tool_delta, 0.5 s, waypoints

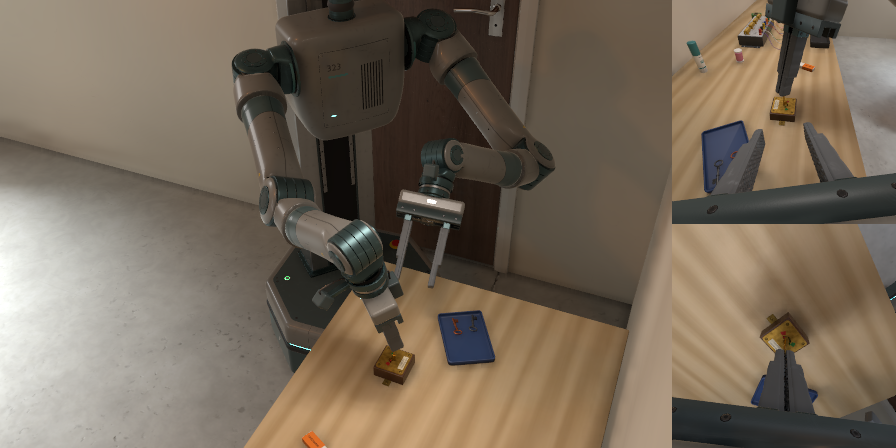R 44 950 856, 24 97 9, -30 -2 95, 2. L 93 918 990, -29 57 -77, -96 -13 26, 56. Camera 1026, -4 62 79, 100 7 0

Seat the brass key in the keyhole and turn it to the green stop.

R501500505500500499498 L500500500
